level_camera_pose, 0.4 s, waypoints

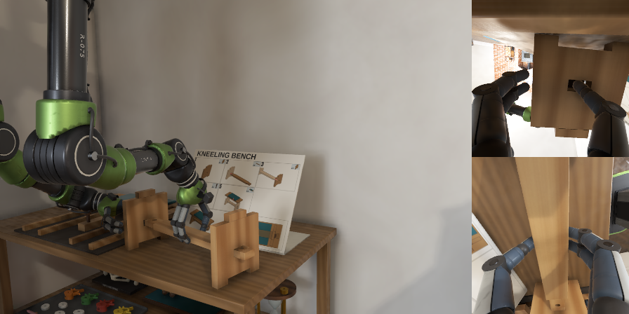R -123 352 1040, 0 100 0, -69 0 -73, 43, tips 0 -29 144, 12 31 146, -12 31 146. L -326 357 1166, 70 29 -66, 69 -1 73, 69, tips 0 45 146, 12 -41 146, -12 -41 147. Base. Camera 1169, 0 14 99, 100 2 0
R469588510500600500431500427043t500500500i500500500m500500500 L418589541570529434569499573069t500500500i500500500m500500500 B500500500

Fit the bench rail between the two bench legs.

R469588510501600500431501427028t500533487i500469489m500469489 L416588546566540436570499572066t500497500
